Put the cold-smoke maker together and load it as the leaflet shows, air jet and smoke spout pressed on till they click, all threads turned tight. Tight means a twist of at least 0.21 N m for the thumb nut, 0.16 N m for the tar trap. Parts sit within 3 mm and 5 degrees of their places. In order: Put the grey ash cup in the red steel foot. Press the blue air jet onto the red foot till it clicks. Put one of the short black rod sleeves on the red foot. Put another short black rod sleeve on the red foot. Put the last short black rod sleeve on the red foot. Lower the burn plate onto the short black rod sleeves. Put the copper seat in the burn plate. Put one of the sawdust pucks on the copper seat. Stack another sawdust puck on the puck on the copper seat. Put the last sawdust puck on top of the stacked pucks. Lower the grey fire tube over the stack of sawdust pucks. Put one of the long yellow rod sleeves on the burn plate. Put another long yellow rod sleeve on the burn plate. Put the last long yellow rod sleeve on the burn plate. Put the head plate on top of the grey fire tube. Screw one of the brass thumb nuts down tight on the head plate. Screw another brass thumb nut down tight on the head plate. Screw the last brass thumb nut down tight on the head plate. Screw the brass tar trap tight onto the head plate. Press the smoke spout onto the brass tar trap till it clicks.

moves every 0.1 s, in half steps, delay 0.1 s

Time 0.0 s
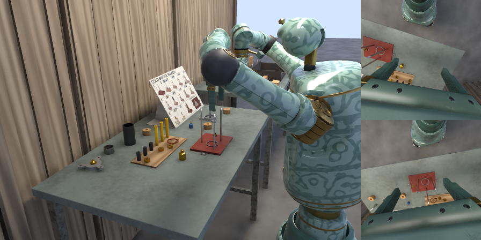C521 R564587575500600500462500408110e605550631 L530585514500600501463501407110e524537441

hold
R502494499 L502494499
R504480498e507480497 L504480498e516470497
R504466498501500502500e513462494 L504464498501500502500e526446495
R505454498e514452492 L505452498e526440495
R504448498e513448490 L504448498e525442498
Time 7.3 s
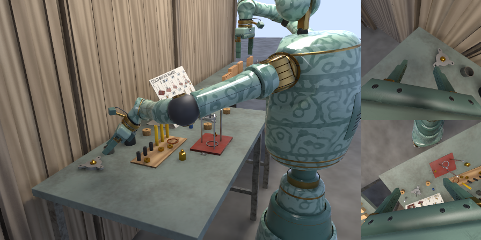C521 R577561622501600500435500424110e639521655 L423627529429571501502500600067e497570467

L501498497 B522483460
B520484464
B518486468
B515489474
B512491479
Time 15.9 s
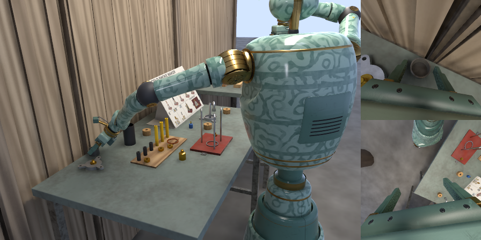C521 R622561624500600500404500472110e692521618 L392655578430570513518501598067e469576525

L500498500500500500478
hold
hold
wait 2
L500500500501500502495
hold
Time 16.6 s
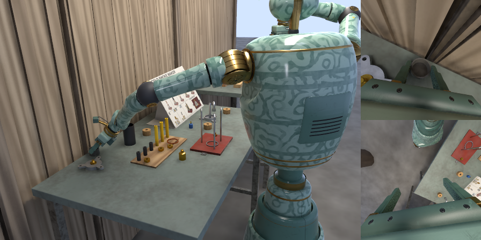C521 R622561624500600500404500472110e692521618 L392655578430570513518501598049e469576525

hold
L502482499
L507464501
L529446511502504499500
L554434522502508499500
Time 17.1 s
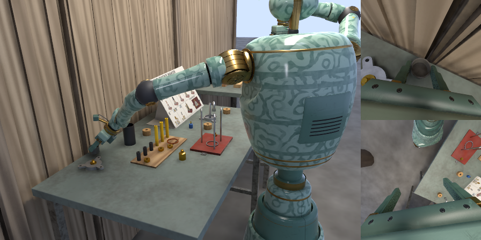C521 R622561625501600500404500472110e692521618 L393650578430570513518500598049e468571520

L572432529500510500500
L581438534499512498500
L582438536499512498500
L583440535500512500500
L584440537500512500500
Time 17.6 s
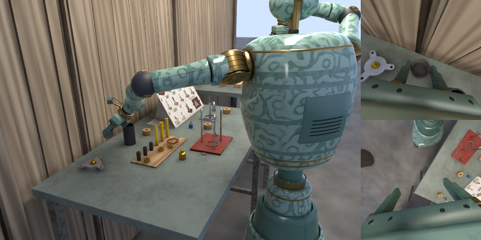C521 R622561625501600500404500472110e692521618 L414633587432570520529500596049e467562512

L587440538500512500500
L586438536500512500500
L586440536500514500500
L587446538500514500500
L588448540502512499500
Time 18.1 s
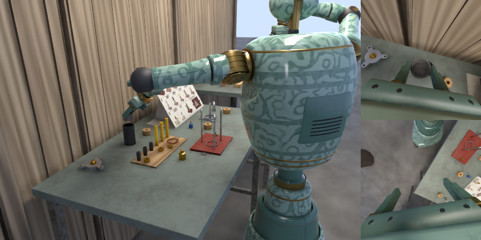C521 R622561624501600500404500472110e692521618 L435618596434570528539500592049e467560511

L590452539502512499500
L595456541500514500500e498510540
L597462542500514500500e499510553
L600466543499514498500
L600470543499514498500
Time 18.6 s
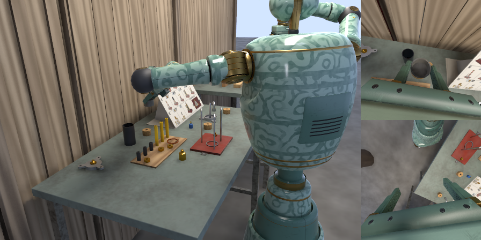C521 R622561624501600500404500472110e692521618 L463604608439570537551500586049e466563524

L599474541500514500500
L601480541500514500500
L602484542500516500500
L602488542500516500500
L601492541502514499500
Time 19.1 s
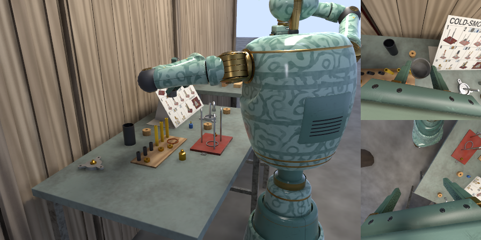C521 R622560624501600500404500472110e692521618 L488599619444570544562500579049e470567542

L604494542502514499500
L601494541500514500500
L601492541500516500500
L593494537500514500500
L571496528500510500500
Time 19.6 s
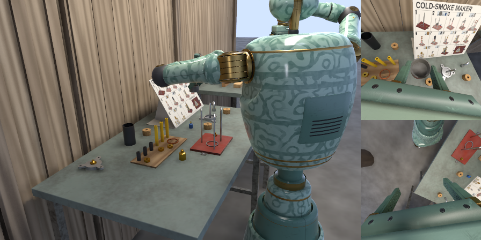C521 R622561625501600500404500472110e692521618 L517597631451570551572500569049e482568566

L547496517502508499500
L523498507
hold
hold
L499498498
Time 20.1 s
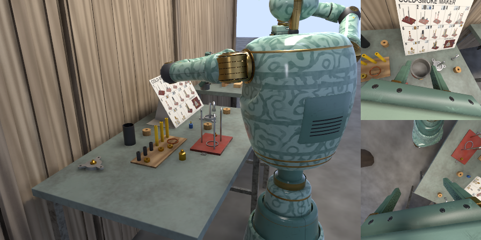C521 R622561625500600500404500472110e692521618 L528597635454570554576500565049e489567574

hold
B497497504
B493492510
B488486516
B483481522
B478477528
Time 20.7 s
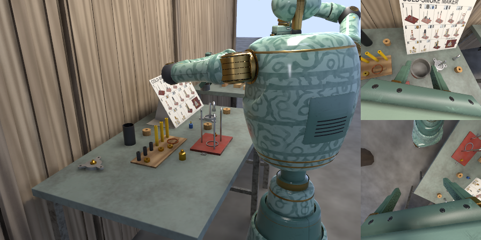C521 R623561623501600499405500469110e694521619 L528597631452570553574499567049e491567569

B475472534
B473469538
B471466540
B469464542
B468463543
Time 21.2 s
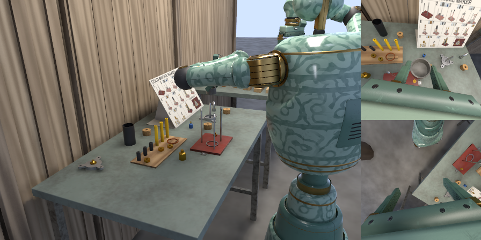C521 R629561616501600500410500457110e700521621 L534597612446570546565499576049e506567545

B468464543
B469465542
B471467540
B473469536
B476473532
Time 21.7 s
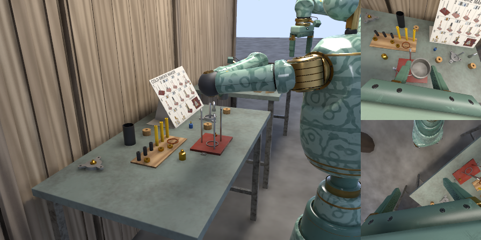C521 R639561608501600500419500442110e708521626 L547597587438570536550500587049e532567514

B480478527
B484482521
B489488515
B494493508
hold
